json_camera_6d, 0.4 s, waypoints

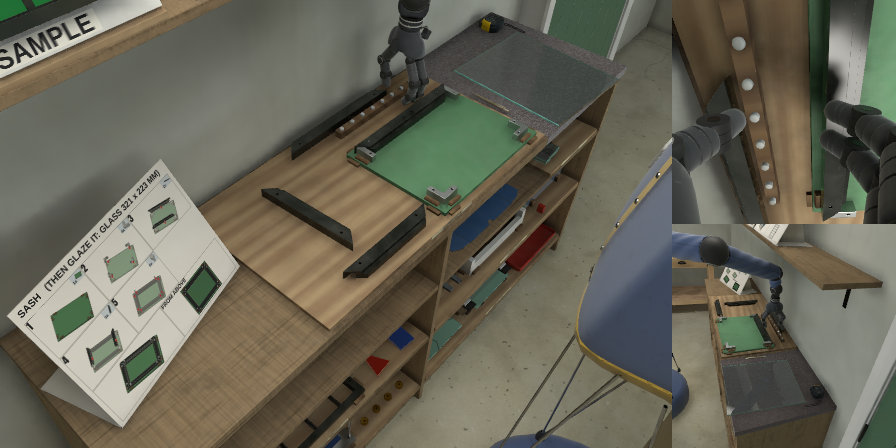R 168 -368 1774, -10 74 67, 62 57 -54, 71, tips 0 -47 176, 15 47 178, -15 46 178. Base. Camera 1124, 0 -69 -73
{"arm": {"position": [0.168, -0.368, 1.774], "rotation": [0.778, -0.360, 0.514, 0.620, 0.574, -0.535], "gripper": 0.071, "thumb": [0.000, -0.047, 0.176], "index": [0.015, 0.047, 0.178], "middle": [-0.015, 0.046, 0.178]}, "base": [0.000, 0.000, 0.000]}

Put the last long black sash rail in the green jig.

{"arm": {"position": [0.155, -0.391, 1.813], "rotation": [0.828, -0.238, 0.507, 0.533, 0.612, -0.583], "gripper": 0.071, "thumb": [0.000, -0.048, 0.176], "index": [0.015, 0.046, 0.178], "middle": [-0.015, 0.046, 0.178]}, "base": [0.000, 0.000, 0.000]}
